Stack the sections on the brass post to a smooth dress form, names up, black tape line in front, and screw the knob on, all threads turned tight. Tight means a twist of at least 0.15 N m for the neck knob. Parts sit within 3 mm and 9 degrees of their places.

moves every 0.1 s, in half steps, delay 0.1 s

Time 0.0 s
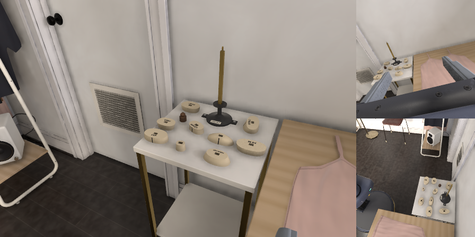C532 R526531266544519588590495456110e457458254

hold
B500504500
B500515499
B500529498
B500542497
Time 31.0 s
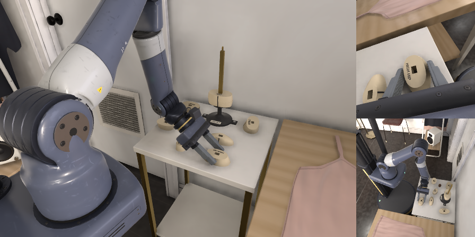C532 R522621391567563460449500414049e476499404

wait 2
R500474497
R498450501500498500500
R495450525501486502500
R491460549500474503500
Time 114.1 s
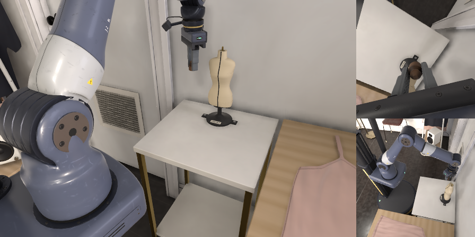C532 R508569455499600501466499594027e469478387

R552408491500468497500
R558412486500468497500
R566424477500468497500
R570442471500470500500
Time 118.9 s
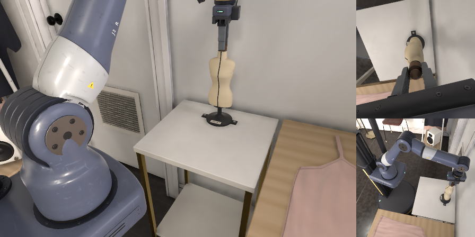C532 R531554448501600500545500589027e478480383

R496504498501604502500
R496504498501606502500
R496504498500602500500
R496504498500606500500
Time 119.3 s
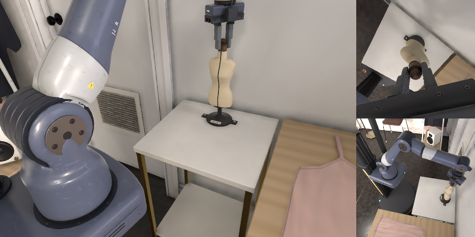C532 R531554448501600500598499522027e477480383

R497504500501604502500
R497504500501598502500
R497504500500560500500
R497502500500522500500
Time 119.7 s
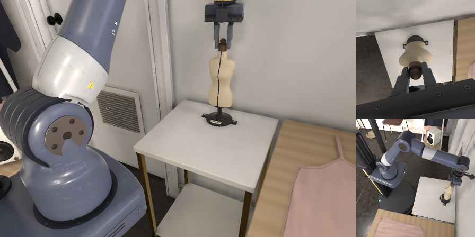C532 R531554448501600500591499459027e477479383

hold
hold
R497502500500500500510
R497502500500500500509
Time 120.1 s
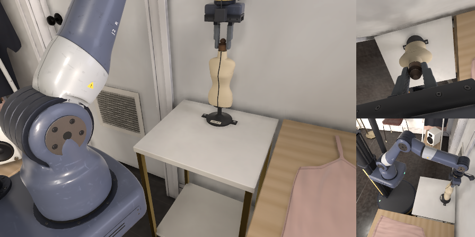C532 R530554448501600500590499457030e477480383

R499502498
hold
R500498497501492502500
R499498498501458502500
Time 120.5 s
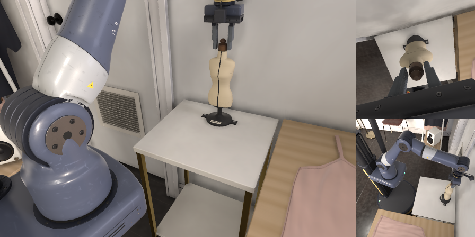C532 R530554448500600501591500459036e478480383

R499498498500420500500
R500498497500402500500
R500498497500398500500
R499498496500400500500
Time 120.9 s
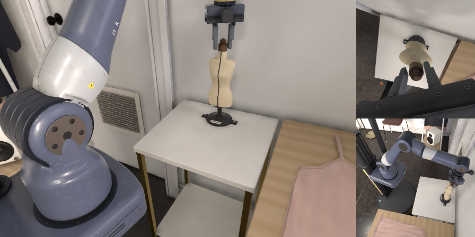C532 R530554448500600500599500517036e478480383

R497498497500400500500
R499498498500398500500
R499500498502396499500
R500500497502398499500
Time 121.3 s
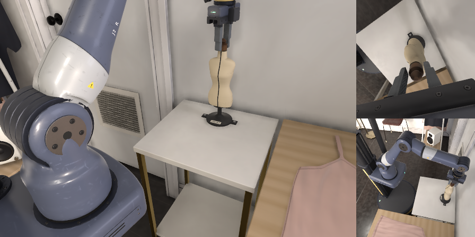C532 R530554448500600500558500581036e478480383

R500498497500400500500
R500498497500400500500
R499498498500398500500
R499498498500398500500
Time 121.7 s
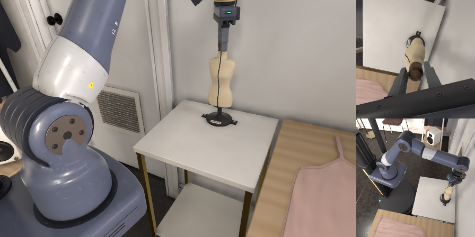C532 R530554448501600500486500599036e477480383

R499498498500398500500
R500498497500398500500
R500498497500400500500
R499498498500398500500
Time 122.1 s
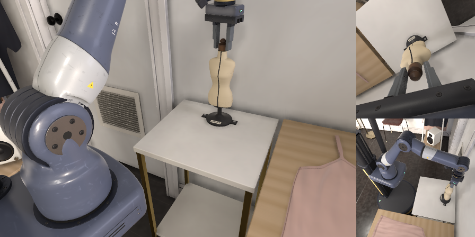C532 R530554448500600500420500561036e477480383

R499498498500398500500
R499500498500398500500
R500500497500398500500
R500498497502400499500
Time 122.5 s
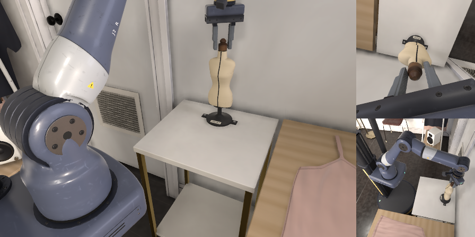C532 R530554449500600500403500478036e478480383

R500498497502398499500
R497498497500398500500
R499498498500398500500
R499498498500396500500
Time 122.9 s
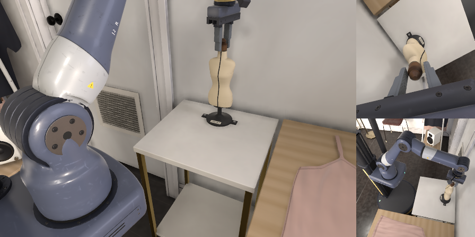C532 R530554448500600501439500421036e478480383

R500498497500400500500
R500498497502398499500
R500498497502398499500
R497498497500400500500
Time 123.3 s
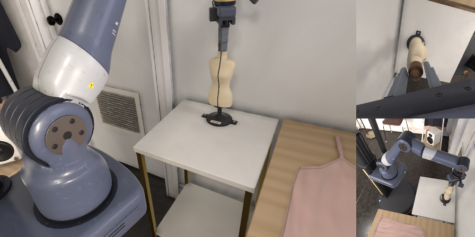C532 R530554448500600501511501401036e478480383

R499500498500404500500
R499500498500440500500
R500498497
hold
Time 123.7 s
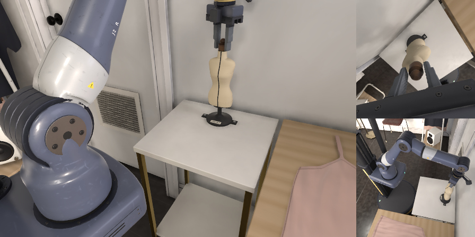C532 R530554448500600500562500421036e478480383

R500498497500500500482
hold
hold
hold
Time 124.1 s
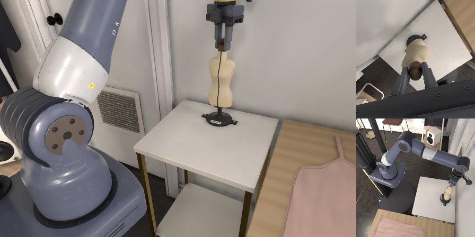C532 R531554448500600500562500421027e478480383

R499498498502508499500
R499498498502544499500
R499498498500582500500
R499498498500600500500
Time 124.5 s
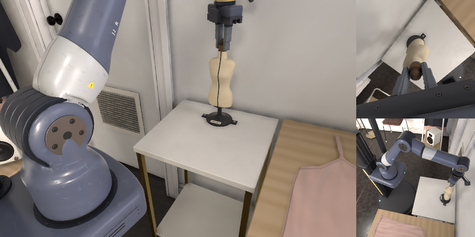C532 R531554448500600500533500406027e478480383

R499498498500600500500
R499498498500600500500
R499498498500600500500
R499498498500600500500
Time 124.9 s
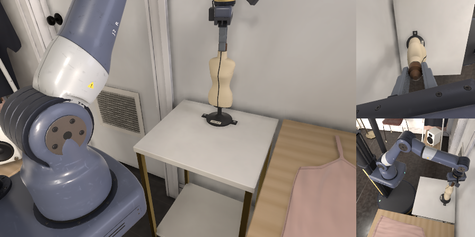C532 R531554448501600500459500409027e478480383

R497498497500602500500
R497498497500602500500
R497498497500604500500
R497498497500602500500
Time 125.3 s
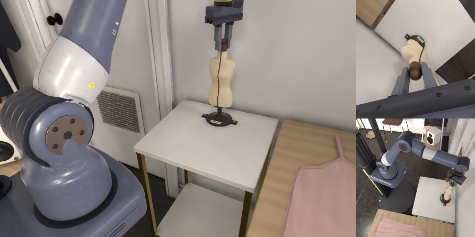C532 R531554448500600500407500464027e478480383

R497498497500602500500
R497498497500604500500
R497498497500602500500
R497498497500600500500
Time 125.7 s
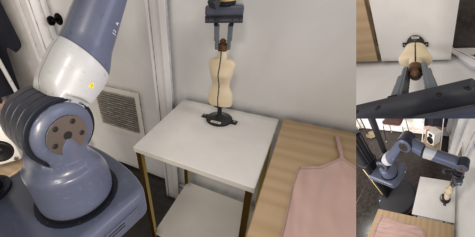C532 R531554449500600500408500540027e478480383

R497498497500602500500
R497498497500602500500
R496498498500602500500
R496498498500600500500
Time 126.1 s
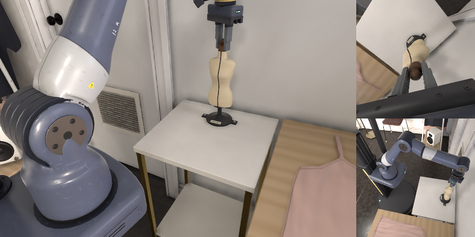C532 R531554448500600500454500589027e478480383

R496498498500602500500
R496498498500600500500
R496498498500602500500
R496498498500604500500
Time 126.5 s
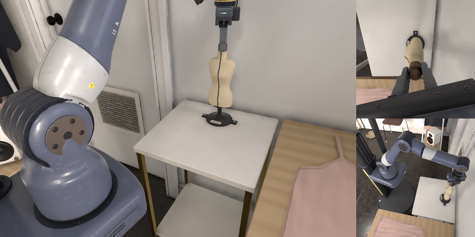C532 R531554448501600500538499592027e478480383

R496498498500602500500
R496498498500600500500
R496498498500604500500
R496498498500604500500
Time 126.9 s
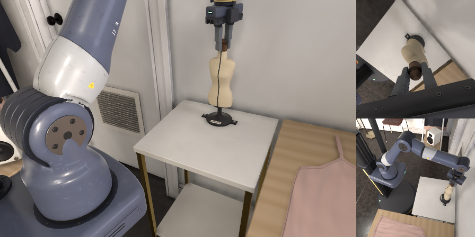C532 R531554448501600500588499547027e478480383

R496498498500600500500
R497498500500600500500
R497498500500596500500
R497498500500560500500
